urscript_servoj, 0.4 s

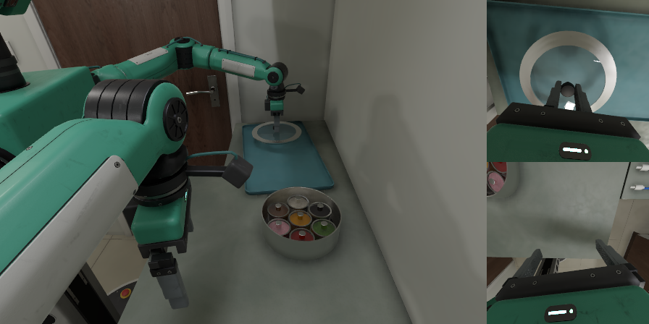R joints 107 71 -85 136 -70 101 -113, 376 -295 1077, 0 0 -100, 0 -100 0, 110. L joints 101 51 -112 82 98 -78 18, 664 393 925, 0 1 -100, -20 -98 -1, 27. Torso joints 604. Base. Camera 455 -540 1376, 6 84 -54, 99 -12 -8
servoj([1.8760, 1.2358, -1.4812, 2.3675, -1.2270, 1.7583, -1.9721]) # right
rq_move(0) # right
servoj([1.7699, 0.8879, -1.9570, 1.4356, 1.7139, -1.3622, 0.3111]) # left
rq_move(193) # left
set_torso([0.604])
set_base([0.000, 0.000, 0.0000])

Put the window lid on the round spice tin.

servoj([1.8762, 1.2367, -1.4809, 2.3679, -1.2266, 1.7582, -1.9727]) # right
servoj([1.7954, 0.7662, -1.9348, 1.5340, 1.7315, -1.3777, 0.5240]) # left
rq_move(254) # left
set_base([0.000, 0.000, -0.0002])
